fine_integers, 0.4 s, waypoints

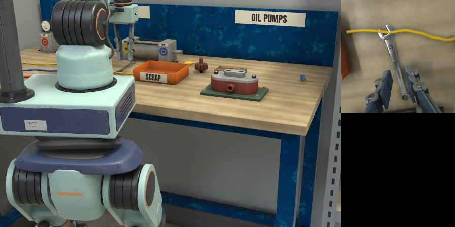R 643 51 51, 0 1 -100, 16 99 1, 26. Camera -1048 -367 487, 92 14 -36, 14 -99 -2
64259,5052,5123,-2587,-31288,-177,2610

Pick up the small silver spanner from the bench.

67898,4317,2798,-2736,-31315,-184,2621
